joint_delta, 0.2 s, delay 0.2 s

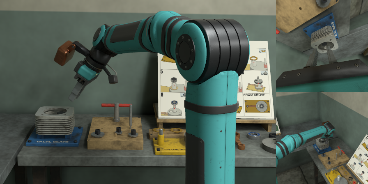R joints 1 -1 101 29 62 -62, 720 88 991, 32 42 -85, -79 61 0, 30. Camera -537 466 1354, 87 -42 -26, -43 -90 2

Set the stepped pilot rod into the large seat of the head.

R564434559455450623500
